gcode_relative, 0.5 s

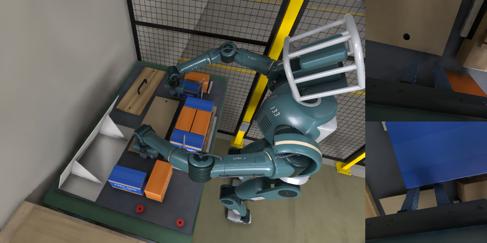R 605 -222 59, 0 -20 -98, -100 0 0, 30. L 606 221 58, 0 0 -100, -100 0 0, 30. Base. Camera 323 648 985, 16 -59 -79, -96 -28 1

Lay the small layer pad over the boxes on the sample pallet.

T1 G91 G1 X0.3 Y2.0 Z-23.8
T2 G91 G1 X0.3 Y-1.1 Z-24.3
